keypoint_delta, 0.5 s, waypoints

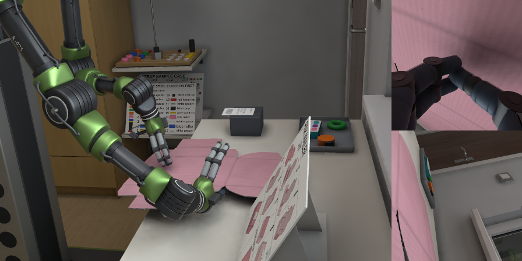R 31 585 1194, 53 -18 83, -4 -98 -19, 126, tips 0 -75 145, 12 74 146, -12 74 147. L -141 630 1375, 27 80 -54, 17 51 84, 0, tips 0 2 144, 12 -4 146, -12 -4 146. Base. Camera 1390, -3 36 93, 100 8 0

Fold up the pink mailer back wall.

R500500500500500500500500500t500500500i500500500m500500499 L494512448584464528586466527t500502500i500500500m500500500 B500500500
